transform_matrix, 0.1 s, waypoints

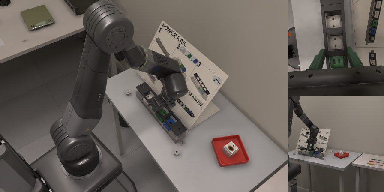R 448 -59 79, 6 34 -94, 99 -17 0, 53. Camera -56 -481 1005, 42 44 -80, 72 -69 0
matrix: 0.155 0.986 0.060 0.448 0.925 -0.167 0.342 -0.059 0.347 0.003 -0.938 0.079; gripper: 0.053

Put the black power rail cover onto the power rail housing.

matrix: 0.156 0.986 0.059 0.447 0.924 -0.167 0.345 -0.059 0.350 0.000 -0.937 0.073; gripper: 0.043
